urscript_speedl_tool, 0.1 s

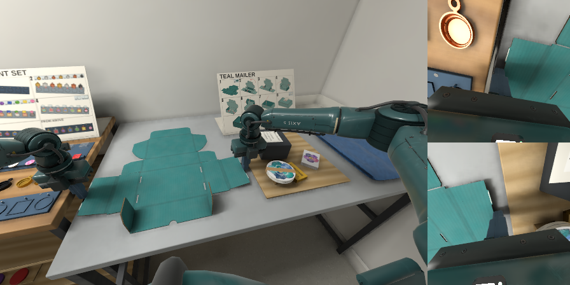R 120 435 423, 1 100 1, 98 -1 22, 0. L -419 435 299, -1 100 0, 97 1 23, 0. Base. Camera 460, 0 61 80, 100 0 0

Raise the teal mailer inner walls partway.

speedl(in_tool([0.001, -0.068, -0.110, 0.00, 0.00, 0.00]), a=5) # right
rq_move(255) # right
speedl(in_tool([0.000, 0.069, -0.109, 0.00, 0.00, 0.00]), a=5) # left
rq_move(255) # left
set_base([0.000, 0.000, 0.00])
